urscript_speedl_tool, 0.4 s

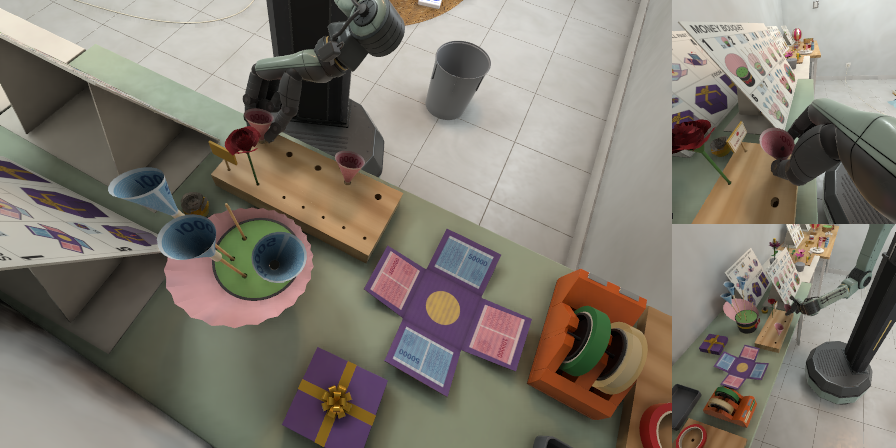R -116 538 476, -36 77 -53, -82 0 57, 9, tips 20 35 149, 21 74 150, 8 52 81, -13 49 72. Camera 1369, 3 89 46, 100 -4 0

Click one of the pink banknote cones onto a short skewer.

speedl(in_tool([0.017, -0.002, -0.054, 0.00, 0.00, 0.00]), a=5)
rq_move(255)
set_thumb([0.000, 0.004, -0.003])
set_index([0.001, -0.003, -0.002])
set_middle([0.000, 0.002, -0.003])
set_ring([0.000, 0.002, -0.005])
